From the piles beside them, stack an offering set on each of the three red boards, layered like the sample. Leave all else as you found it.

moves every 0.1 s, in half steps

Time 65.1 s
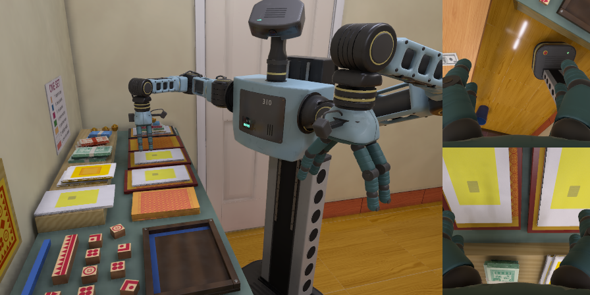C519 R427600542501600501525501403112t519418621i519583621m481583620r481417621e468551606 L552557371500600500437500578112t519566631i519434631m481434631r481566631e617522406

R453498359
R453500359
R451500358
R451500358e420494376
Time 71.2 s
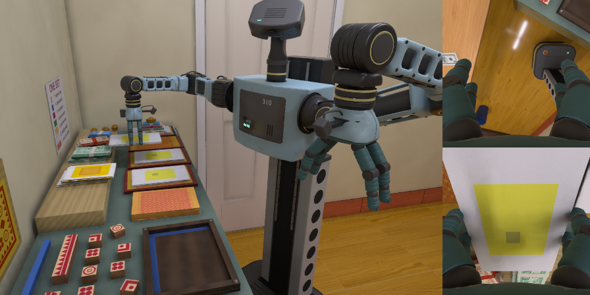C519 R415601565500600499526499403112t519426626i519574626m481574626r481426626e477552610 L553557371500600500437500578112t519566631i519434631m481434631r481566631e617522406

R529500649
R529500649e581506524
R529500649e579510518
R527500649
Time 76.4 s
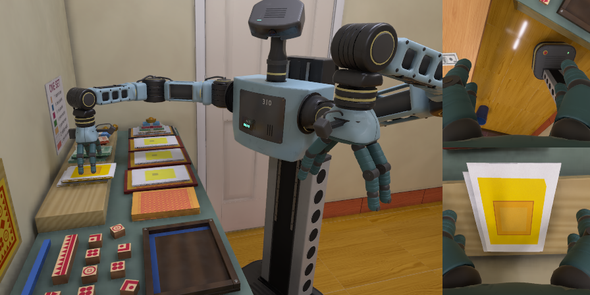C519 R393602497500600500523500403112t519419622i519581622m481581622r481419621e438550559 L553557371500600500437500578112t519566631i519434631m481434631r481566631e618523406

R499514504t500507505i500496503m500493505r500505504
R497528503
R498536506t500507504i500493504m500493504
R499532504i500494503m500496502r500505503
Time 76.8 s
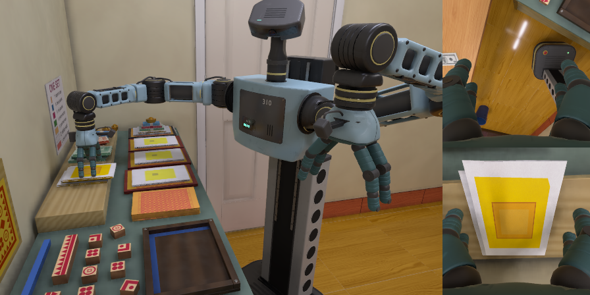C519 R392606498500600500523500403112t519426627i519577625m481575626r481423625e438551559 L553557371500600500437500578112t519566631i519434631m481434631r481566631e617522406

R501520503i500495503
Rr500503502
R502502501i500499501
hold
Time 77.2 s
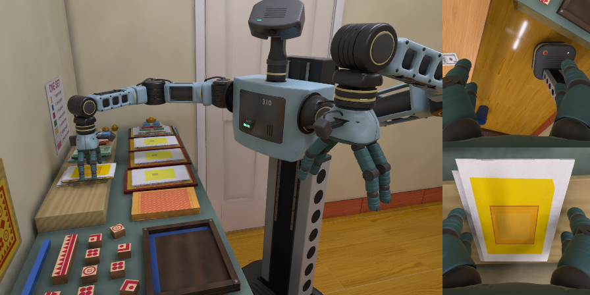C519 R392609498500600500523500403112t519428627i519573627m481573627r481427627e438552559 L553557371500600500437500578112t519566631i519434631m481434631r481566631e617522406

hold
R499500502t500511504i500488504m500489504r500512504
hold
Rt500509503
R500498500t500503501i500495502m500494502r500505502
Rt500506502i500490503m500490503r500509503
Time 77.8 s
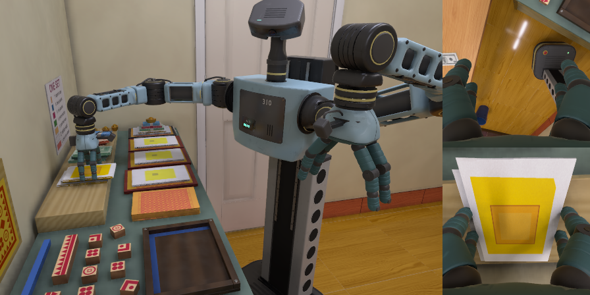C519 R392609498500600500522500403112t519436631i519565630m481565630r481436630e438552559 L553557371500600500437500578112t519566631i519434631m481434631r481566631e617522406

Rt500508503i500488504m500489504r500511504
Rm500490503r500511503
R503496503t500507502
R514478508
R532460513e503482529
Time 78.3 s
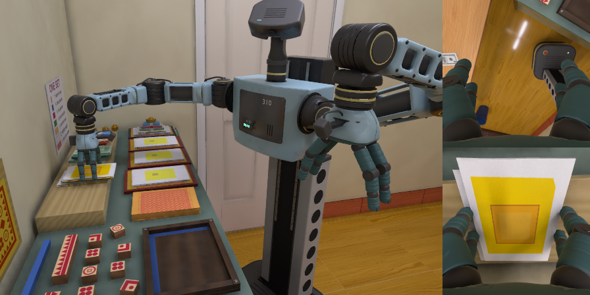C519 R392608498500600500523500403111t519437631i519564631m481564631r481437631e438552560 L553557371500600500437500578112t519566631i519434631m481434631r481566631e617522406

R565458526e513482553
R595470538e522484575
R617486547500498500500
R626496550
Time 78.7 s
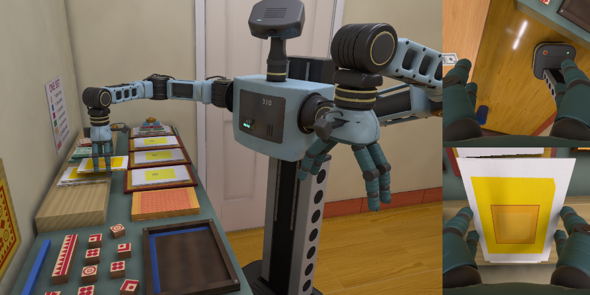C519 R405602503499600500523500403111t519437631i519564631m481564631r481437631e441549571 L553557371500600500437500578112t519566631i519434631m481434631r481566631e617523406

R630500552
R631504550501496498500
R631516550
R627528548
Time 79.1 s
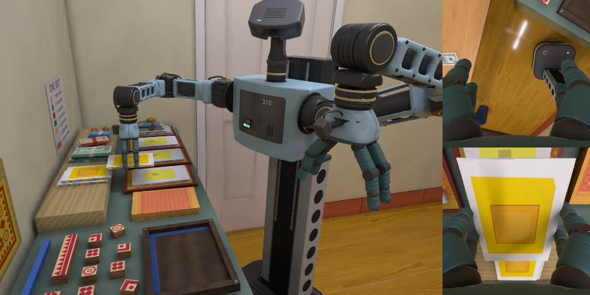C519 R426603511498600499525500403111t519437631i519564631m481564631r481437631e447550585 L553557371500600500437500578112t519566631i519434631m481434631r481566631e617522406

R615546546501498496500
R602560541
R576566530
R552560521
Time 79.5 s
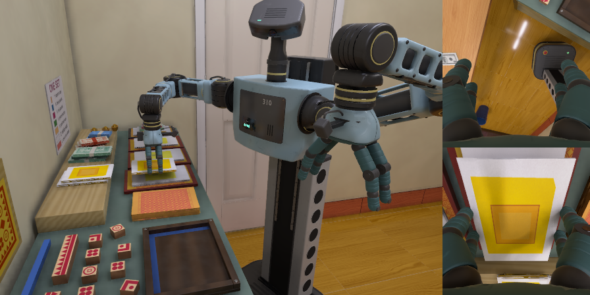C519 R443612517499600500525500403111t519437631i519564631m481564631r481437631e454552593 L553557371500600500437500578112t519566631i519434631m481434631r481566631e617522406

R528546511
R513532505
hold
hold
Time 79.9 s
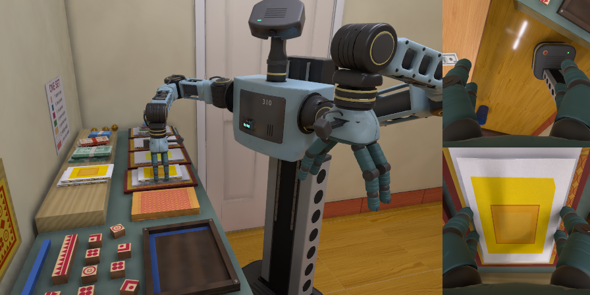C519 R447618519500600500525500403111t519437631i519564631m481564631r481437631e454553594 L553557371500600500437500578112t519566631i519434631m481434631r481566631e617522406

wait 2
R502500501t500503501i500495502m500495502r500505502
R502502501t500501500i500499500m500499500r500501500
Rt500498500i500502500m500502500r500498500
R501494503t500496499i500504499m500504499r500496499
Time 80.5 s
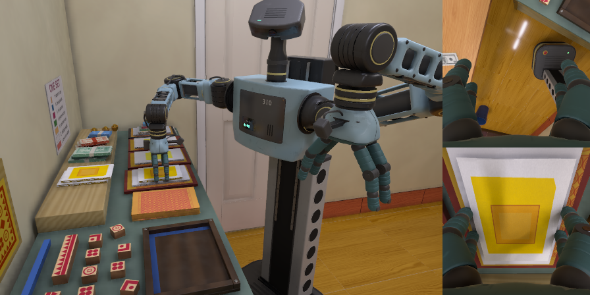C519 R447619519500600500525500403112t519436631i519565630m481565630r481436631e454553594 L553557371500600500437500578112t519566631i519434631m481434631r481566631e617522406

R499464502t500491496i500508496m500509496r500491496
R494430500i500507497m500507497
R473406493t500495498i500504498r500495498
R448404486r500498499
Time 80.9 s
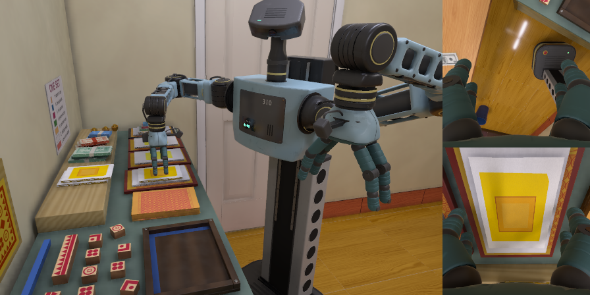C519 R445610518500600500525500403112t519428627i519572628m481572628r481428627e455551594 L553557371500600500437500578112t519566631i519434631m481434631r481566631e617522406

R418430474
R395460467
R380484461500502500500e456492442 Le500500500
R376494461
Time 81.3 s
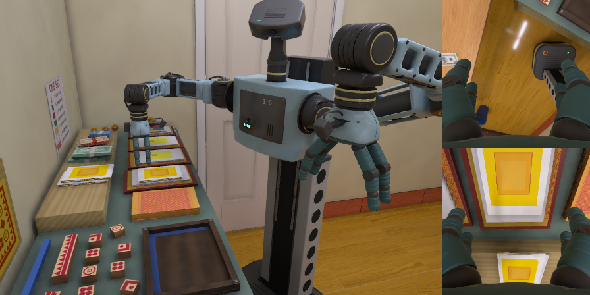C519 R432601514501600500525500403112t519427628i519572628m481573627r481427627e449550587 L553557371500600500437500578112t519566631i519434631m481434631r481566631e617522406

R374498460499504502500
R374500460
R374504460
R376508461499502504500
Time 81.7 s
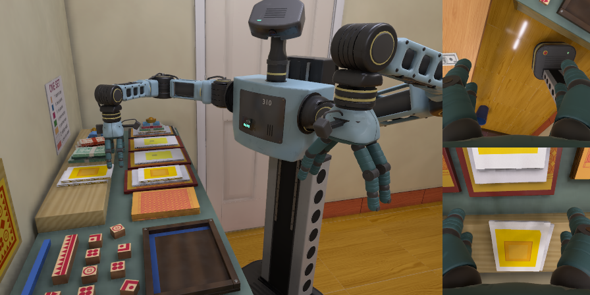C519 R412601507501600500524500403112t519427628i519572628m481573627r481427627e442550575 L553557371500600500437500578112t519566631i519434631m481434631r481566631e617522406

R381514463499502504500
R394518469
R426516479
hold
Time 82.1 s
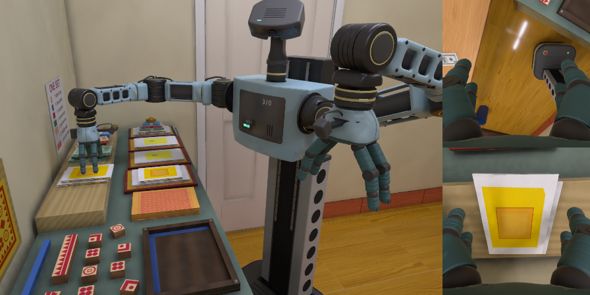C519 R391604500501600500523499403112t519427628i519572628m481573627r481427627e438551561 L552557371500600500437500578112t519566631i519434631m481434631r481566631e617523406

hold
R497500501
hold
hold
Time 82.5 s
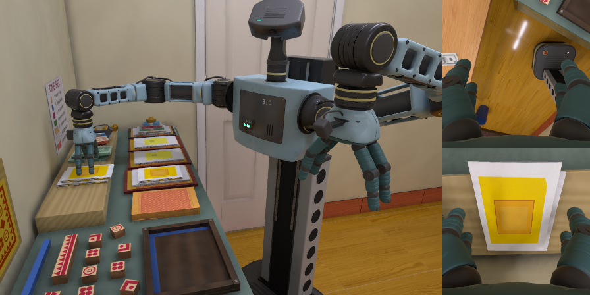C519 R389604500500600499523499403112t519427628i519572628m481573627r481427627e438551560 L553557371500600500437500578112t519566631i519434631m481434631r481566631e617523406

R499516502500502500500e497498497
R499530504
R498536506
R499534504
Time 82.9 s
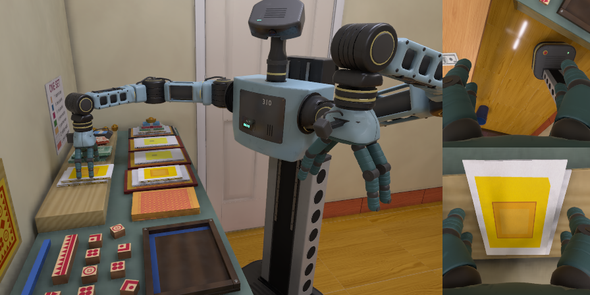C519 R389608500500600500522500402112t519427628i519572628m481573627r481427627e438551560 L553557371500600500437500578112t519566631i519434631m481434631r481566631e617523406

R501522503
hold
hold
hold
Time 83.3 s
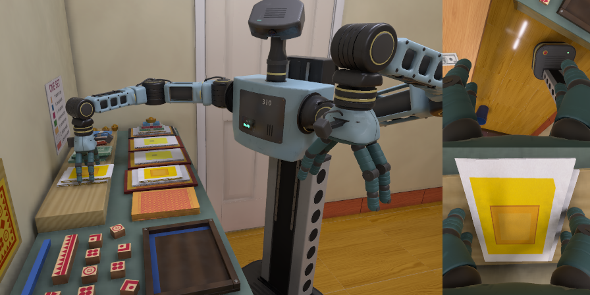C519 R389611500500600500522500402112t519427628i519572628m481573627r481427627e438552560 L553557371500600500437500578112t519566631i519434631m481434631r481566631e617523406

hold
R499498502t500512504i500488504m500488504r500511504
Rr500512504
Ri500490503
Ri500494502m500494502r500505502
Rt500507502i500489503m500490503r500508503
R500500500m500489503
Rm500490503r500508503
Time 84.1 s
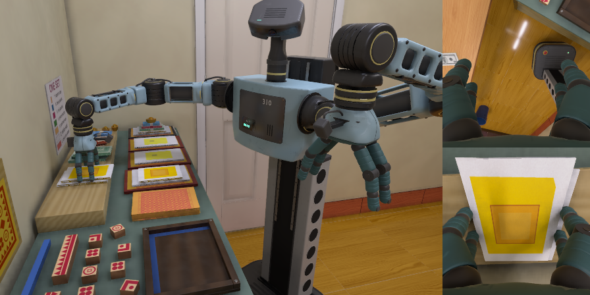C519 R389611500500600500522500402111t519437631i519564631m481564631r481436631e438552559 L553557371500600500437500578112t519566631i519434631m481434631r481566631e617523406

R501494503i500490503
R504468506
R511442515
R532430545
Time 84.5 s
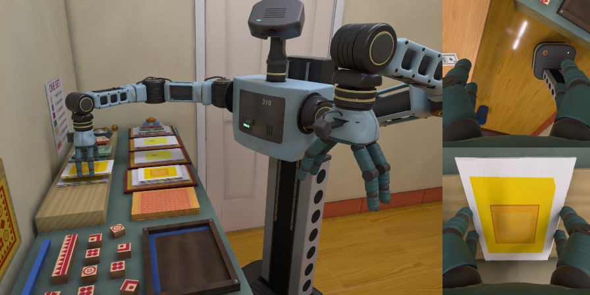C519 R389605501500600500522500402111t519437631i519564631m481563631r481436631e438551560 L552557371500600500437500578112t519566631i519434631m481434631r481566631e617523406

R554438575
R571460602500498500500
R581480614
R586494620501498498500
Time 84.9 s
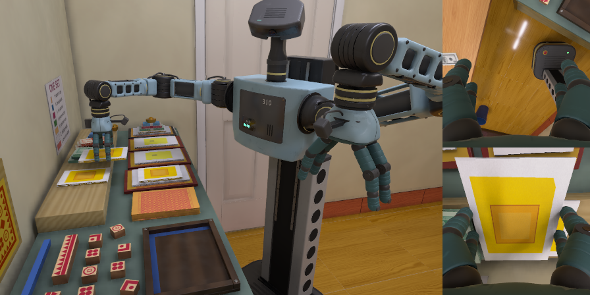C519 R400599517499600499523499403111t519437631i519564631m481563631r481436631e443550578 L553557371500600500437500578112t519566631i519434631m481434631r481566631e617523406

R587500621
R589502622501498496500
R589502622
R589502622501496498500e608504597
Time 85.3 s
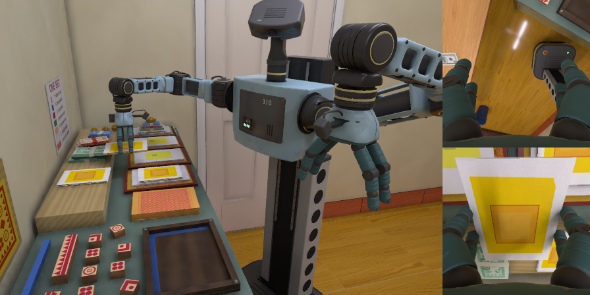C519 R413599535499600499524500403111t519437631i519564631m481563631r481436631e457550597 L553557371500600500437500578112t519566631i519434631m481434631r481566631e617522406

R590506620e618510588 Le498502499
R587520616
R583540611501498498500
R576562601
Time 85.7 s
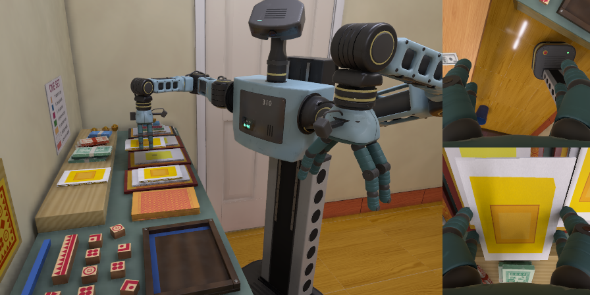C519 R426602554499600499525499403111t519437631i519564631m481563631r481436631e478551611 L553557371500600500437500578112t519566631i519434631m481434631r481566631e617523406

R566576589e609502535 Le500498500
R551576568e580500521
R533570546e549500511
R518552524e523498507
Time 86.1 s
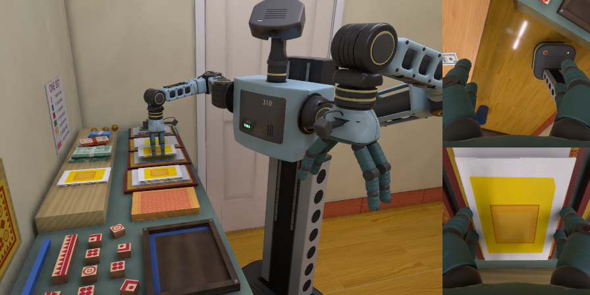C519 R436615567500600499525499403111t519437631i519564631m481563631r481436631e494551616 L553557371500600500437500578112t519566631i519434631m481434631r481566631e617523406

R509534510e507498503
hold
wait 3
R502500501t500504501i500495501m500496501r500504501
R502502501t500499500i500499500m500499500r500499500
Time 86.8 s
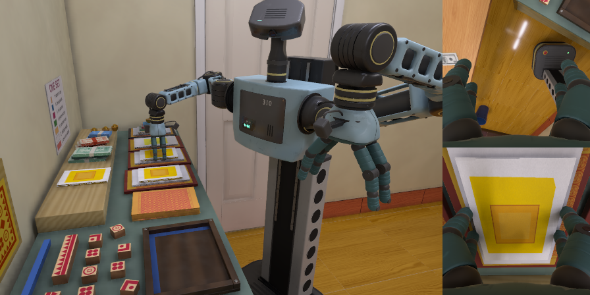C519 R436618567500600500525500403111t519437631i519564631m481563631r481436631e495551616 L553557371500600500437500578112t519566631i519434631m481434631r481566631e617523406

Rt500498500i500502500m500502500r500498500
R500494500t500496500i500504500m500504500r500496499
R498462499t500492496i500509496m500509496r500491495
R496426494i500507497m500507497r500493497
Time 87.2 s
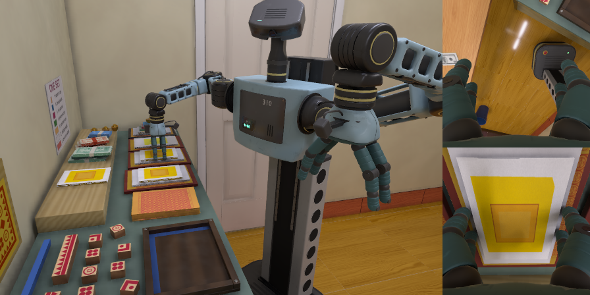C519 R436617567500600500525500403112t519432630i519568630m481568630r481432630e495551616 L553557371500600500437500578112t519566631i519434631m481434631r481566631e617523406

R484402476t500496497e471506493
R469400453r500499499
R448426425
R433456404
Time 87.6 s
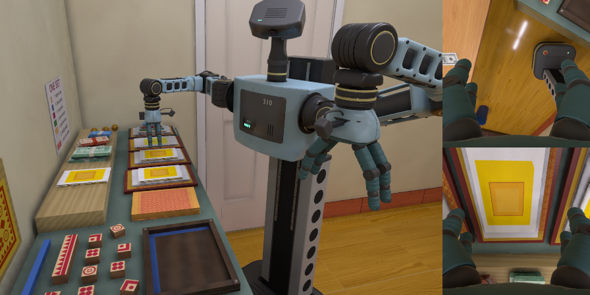C519 R433603563499600500525500403112t519428627i519573628m481572628r481427627e487551614 L553557371500600500437500578112t519566631i519434631m481434631r481566631e617522406

R423482390
R422494383500502500500
R422498383
R422500383
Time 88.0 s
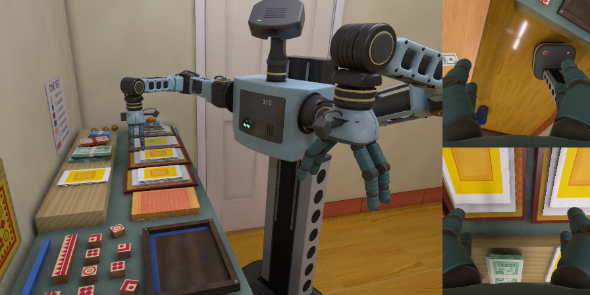C519 R419600543501600500525500403112t519428627i519573628m481572628r481428627e465550603 L552557371500600500437500578112t519566631i519434631m481434631r481566631e617522406

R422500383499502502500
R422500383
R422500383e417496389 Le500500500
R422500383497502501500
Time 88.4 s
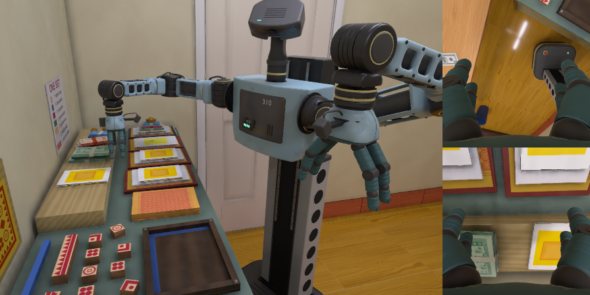C519 R406600523501600501524500403112t519428627i519573628m481572628r481428627e448550586 L553557371500600500437500578112t519566631i519434631m481434631r481566631e617523406

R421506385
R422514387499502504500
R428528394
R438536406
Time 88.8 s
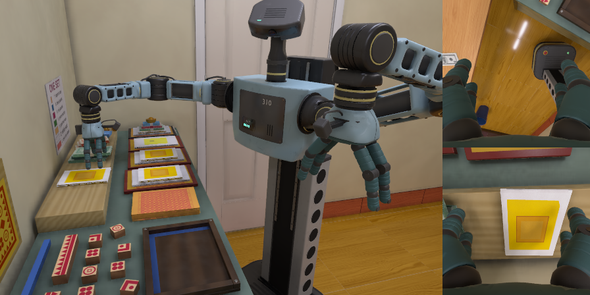C519 R393602505501600500523500403112t519428627i519573628m481572628r481427627e439550565 L553557371500600500437500578112t519566631i519434631m481434631r481566631e617523406

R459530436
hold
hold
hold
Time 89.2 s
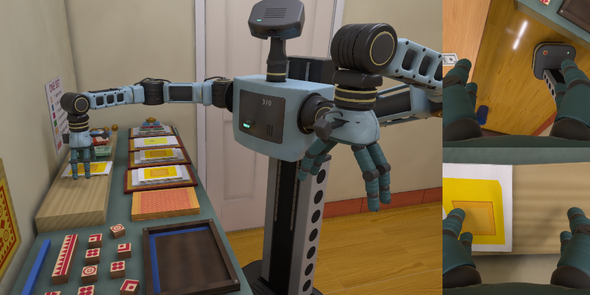C519 R388606496501600500523500403112t519428627i519573628m481572628r481428627e437552555 L553557370500600500437500578112t519566631i519434631m481434631r481566631e618523406

hold
hold
R499474504
R498452510500502500500
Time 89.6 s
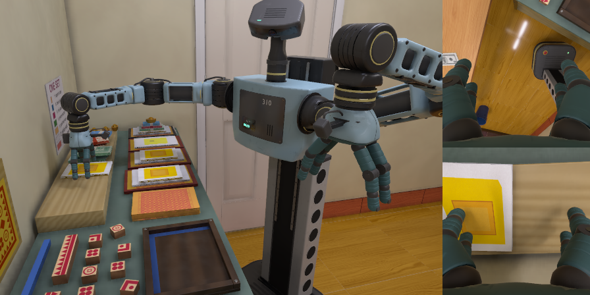C519 R387605496500600500523500403112t519428627i519573628m481572628r481428627e437551555 L553557371500600500437500578112t519566631i519434631m481434631r481566631e617523406

R493446534e502478516
R487462559500504500500e505482532
R480484578
R480500578500504500500
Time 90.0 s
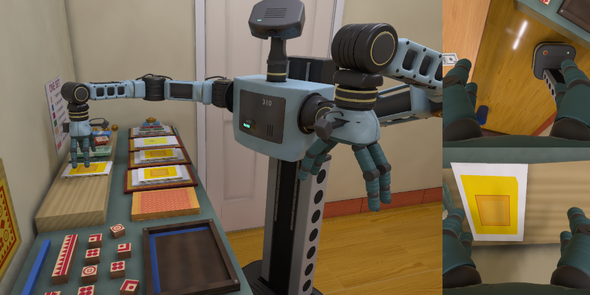C519 R385598504500600500521500402112t519428627i519573628m481572628r481427627e438549560 L553557371500600500437500578112t519566631i519434631m481434631r481566631e617523406

R486504557
hold
hold
hold
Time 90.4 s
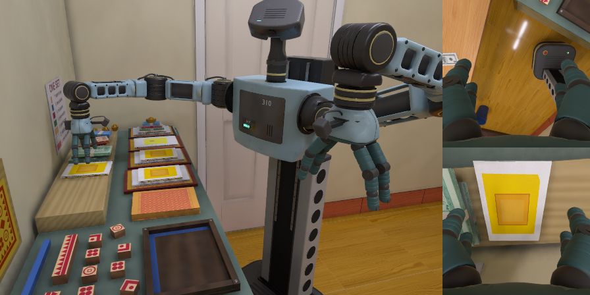C519 R383599511500600500520500402112t519428627i519573628m481572628r481427627e439549564 L553557371500600500437500578112t519566631i519434631m481434631r481566631e617523406

hold
hold
R501522503
R503544503
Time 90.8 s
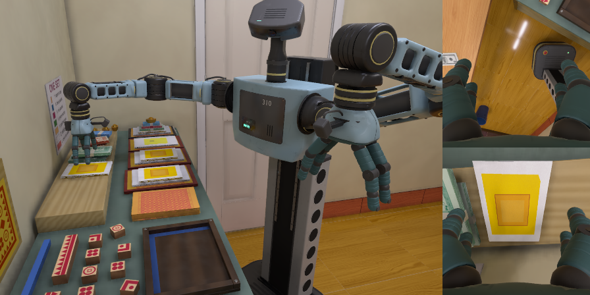C519 R383601511500600500520500402112t519428627i519573628m481573628r481427627e439549564 L553557371500600500437500578112t519566631i519434631m481434631r481566631e617523406

R503558503
R501558503
R501550503
R502540501
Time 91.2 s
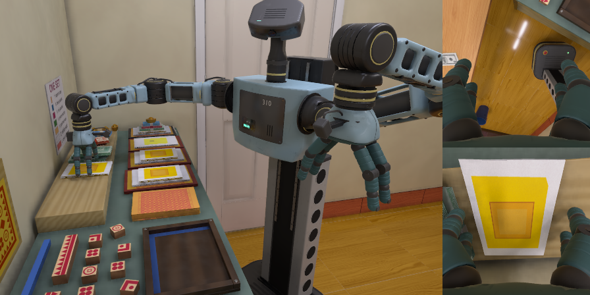C519 R384610511500600500520500402112t519428627i519573628m481572628r481427627e439552564 L553557371500600500437500578112t519566631i519434631m481434631r481566631e617523406

R502524501
R502512501
hold
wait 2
Rt500503503i500493504m500492504r500504503
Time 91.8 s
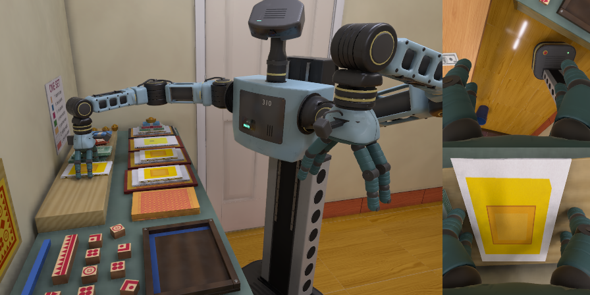C519 R384613511500600500520500402112t519428627i519573628m481573628r481427627e439554564 L553557371500600500437500578112t519566631i519434631m481434631r481566631e617523406

R499498502t500509504i500488503m500488503r500510504
Rt500511504i500491503m500494503r500511504
Rt500505502i500496501m500496501r500507502
Rt500502501i500498501m500497501
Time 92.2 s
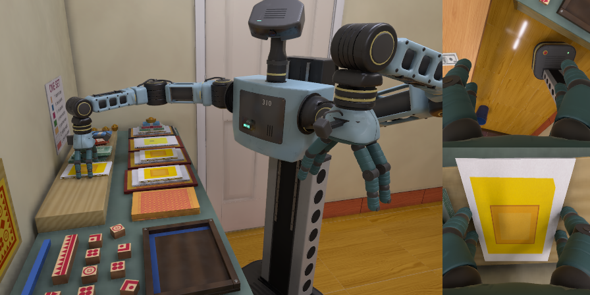C519 R383612511500600500520500402112t519436631i519565630m481565631r481436630e439554564 L553557371500600500437500578112t519566631i519434631m481434631r481566631e617523406

Rt500505502i500490503m500490503r500507503
Rt500507502i500487503m500488503r500510503
R502494501i500488503
R502468501
R502440505i500490503
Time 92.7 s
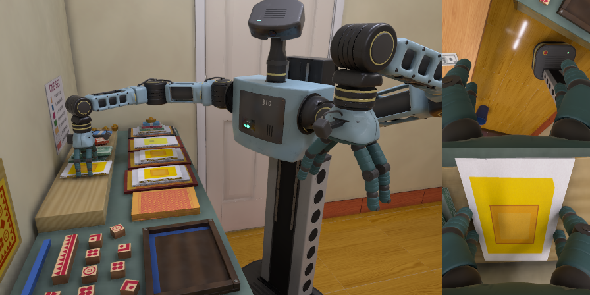C519 R383610511500600500520500402111t519436631i519563631m481563631r481436631e439553564 L552557371500600500437500578112t519566631i519434631m481434631r481566631e617523406

R513422531
R525424562e518472557
R540448595
R548472618
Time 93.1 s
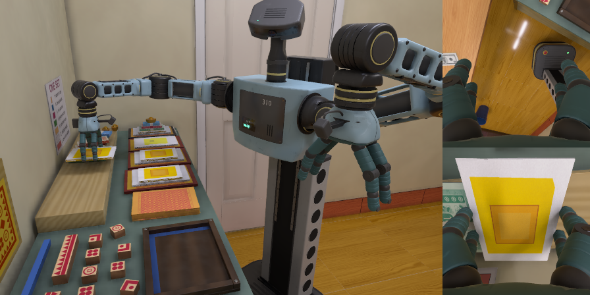C519 R387599521499600500520500402111t519436631i519563631m481563631r481436631e441549573 L553557371500600500437500578112t519566631i519434631m481434631r481566631e617523406

R553492631501498498500
R556498636
R556502636501498498500
R557502637501498498500
